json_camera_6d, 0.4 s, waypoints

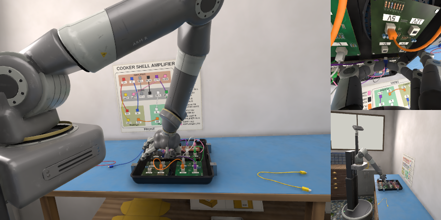R -11 215 868, -14 71 69, -99 -15 -5, 4, tips 0 -15 158, 30 93 177, 0 13 161, -30 93 177. Base. Camera 437, -8 -98 -19
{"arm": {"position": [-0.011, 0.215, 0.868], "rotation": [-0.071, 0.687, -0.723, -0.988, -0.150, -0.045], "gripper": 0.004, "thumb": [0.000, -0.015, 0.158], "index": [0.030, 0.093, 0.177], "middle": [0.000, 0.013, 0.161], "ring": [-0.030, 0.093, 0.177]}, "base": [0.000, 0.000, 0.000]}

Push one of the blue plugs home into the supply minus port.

{"arm": {"position": [-0.010, 0.216, 0.869], "rotation": [-0.071, 0.688, -0.723, -0.988, -0.147, -0.044], "gripper": 0.000, "thumb": [0.000, -0.008, 0.154], "index": [0.030, 0.094, 0.177], "middle": [0.000, 0.005, 0.157], "ring": [-0.030, 0.094, 0.177]}, "base": [0.000, 0.000, 0.001]}
